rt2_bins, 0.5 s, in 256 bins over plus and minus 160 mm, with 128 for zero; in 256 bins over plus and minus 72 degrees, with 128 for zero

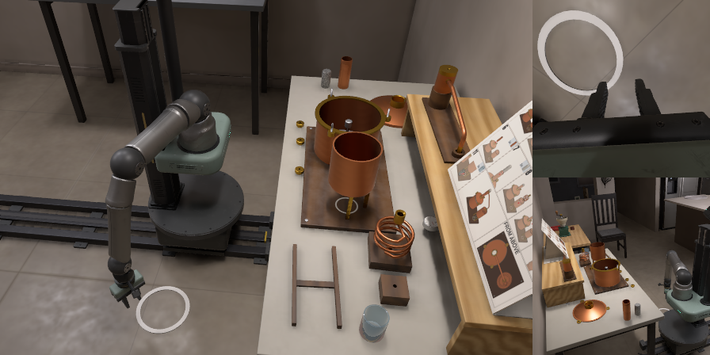R -138 -485 170, 0 0 -100, -64 -77 0, 38. Base. Camera 431 -1342 1596, -7 74 -67, 99 10 1

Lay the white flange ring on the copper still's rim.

0 128 128 94 128 128 128 167 128 128 128
